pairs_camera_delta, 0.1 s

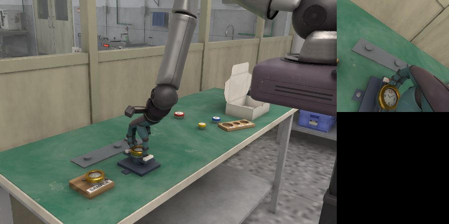R -102 123 1013, -4 95 31, -61 -27 74, 49, tips 14 12 124, 24 76 125, 6 77 125, -10 42 57, -22 41 52. Base. Camera 1303, 4 -95 -31

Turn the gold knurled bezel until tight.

position x=+0 y=+0 z=+0 rotation rx=-1.1 ry=+32.4 rz=+10.3 grip=-15 thumb thumb_x=+5 thumb_y=+33 thumb_z=-7 index index_x=-2 index_y=-14 index_z=-2 middle middle_x=+0 middle_y=-14 middle_z=-4 ring ring_x=-1 ring_y=+1 ring_z=-1 little little_x=+0 little_y=+1 little_z=-1 | base forward=+0 left=+0 turn_left=+0.0
